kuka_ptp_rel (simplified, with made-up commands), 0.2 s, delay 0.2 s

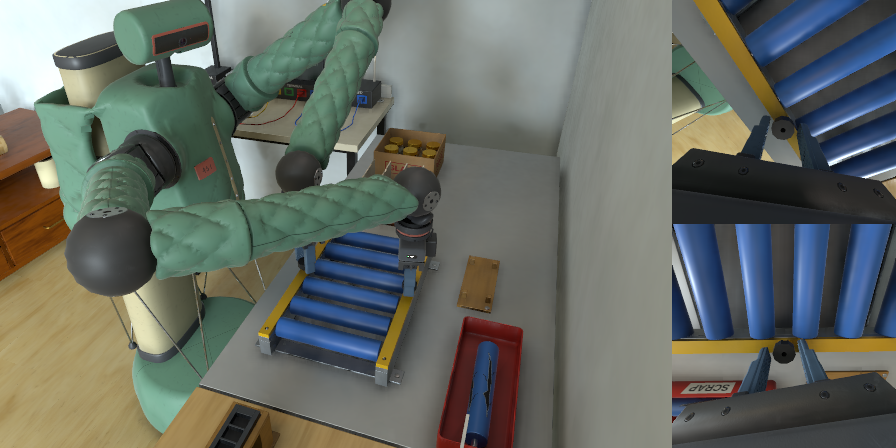R joints -62 129 65 108 -75 82 -139, 741 -274 82, 0 0 -100, -20 98 0, 39. L joints 127 -3 -111 107 -57 62 140, 517 -270 81, 0 0 -100, 72 -69 0, 39. Torso joints 450. Base. Camera 880 -1078 760, -28 78 -55, 95 32 -3

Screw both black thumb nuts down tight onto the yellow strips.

R: PTP_REL {A1 -0.04, A2 0.01, A3 -0.02, A4 -0.06, A5 0.04, A6 -0.03, A7 -0.17}
R: GRIP(13.8)
L: PTP_REL {A1 -0.03, A2 -0.02, A3 -0.05, A4 -0.06, A5 0.05, A6 0.02, A7 0.12}
L: GRIP(13.7)
